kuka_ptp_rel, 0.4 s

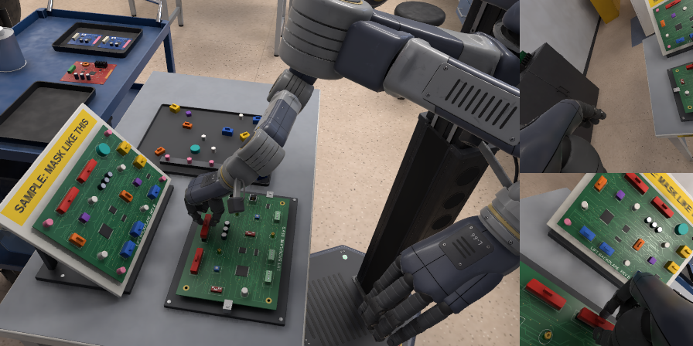R joints -5 32 -50 77 -12 -92 79, 503 -7 58, 0 -1 -100, 88 -47 0, 4, tips 15 32 125, 16 58 126, 7 44 72, -10 40 65, -22 40 58. L joints -10 104 84 127 -72 -102 -114, 328 382 308, 0 0 -100, -100 0 0, 96, tips 15 12 123, 21 -106 124, 4 -106 125, -13 -107 122, -28 -104 102. Torso joints 708. Base. Camera 596 540 751, -26 -66 -70, -94 33 4

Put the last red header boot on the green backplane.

R: PTP_REL {A1 -0.79, A2 0.48, A3 0.54, A4 -0.97, A5 0.00, A6 -0.67, A7 1.37}
R: GRIP(0.9)
L: PTP_REL {A1 -0.06, A2 0.00, A3 -0.04, A4 0.03, A5 -0.01, A6 0.00, A7 0.02}
